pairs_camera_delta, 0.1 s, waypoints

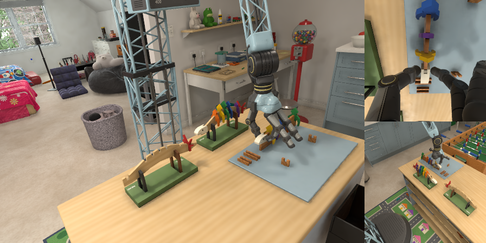R 316 52 885, 15 91 39, 63 22 -75, 23, tips 0 -23 176, 30 121 160, 0 23 178, -30 124 157. Camera 542, -10 -89 -44

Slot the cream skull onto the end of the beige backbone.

position x=+0 y=+0 z=+0 grip=-3 thumb thumb_x=+0 thumb_y=+4 thumb_z=+0 index index_x=+0 index_y=+3 index_z=-3 middle middle_x=+0 middle_y=+0 middle_z=+0 ring ring_x=+0 ring_y=+1 ring_z=+0
